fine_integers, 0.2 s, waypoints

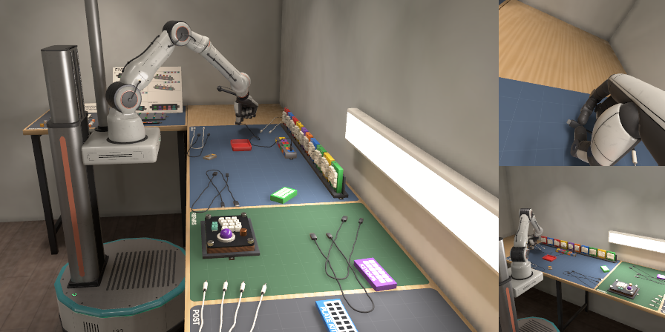R 588 443 36, -10 7 -99, 44 90 2, 0, tips 24 51 156, 28 76 156, 9 64 89, -14 61 80, -31 60 72. Base. Camera 351 -1863 659, 12 93 -35, 99 -12 1
58848,44274,3577,-6739,-29485,-716,0,2400,5109,15580,2807,7588,15601,923,6435,8899,-1403,6071,7971,-3108,5953,7205,0,0,0

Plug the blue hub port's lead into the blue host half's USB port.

60490,43987,5944,-6976,-30765,-822,31,2800,7009,14480,2907,6388,15001,924,6440,8893,-1424,6099,7958,-3050,5954,7183,-1,21,0
